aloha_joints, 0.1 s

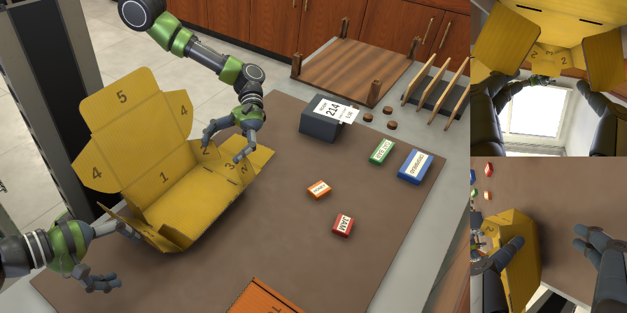R joints 16 19 54 75 -98 54, 570 -160 110, 22 62 -76, 16 -79 -59, 70, tips 0 -44 146, 12 43 147, -12 43 146. L joints 31 -4 70 84 -65 155, 455 182 106, 18 -95 -26, 97 21 -9, 80, tips 0 50 145, 12 -48 146, -12 -46 146. Torso joints 757. Base. Camera 995 -258 733, -54 49 -68, 67 74 0
[0.538, -0.070, 1.224, 1.470, -1.135, 2.697, 0.64, 0.000, 0.050, 0.145, 0.012, -0.048, 0.146, -0.012, -0.046, 0.146, 0.286, 0.327, 0.935, 1.311, -1.718, 0.939, 0.56, 0.000, -0.044, 0.146, 0.012, 0.043, 0.147, -0.012, 0.043, 0.146, 0.757, 0.000, 0.000, 0.000]

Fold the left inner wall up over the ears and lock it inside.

[0.532, -0.068, 1.207, 1.479, -1.128, 2.683, 0.41, 0.000, 0.030, 0.144, 0.012, -0.032, 0.146, -0.012, -0.033, 0.146, 0.231, 0.268, 1.057, 1.321, -1.677, 1.004, 0.61, 0.000, -0.049, 0.145, 0.012, 0.046, 0.147, -0.012, 0.046, 0.146, 0.757, 0.000, 0.000, 0.000]
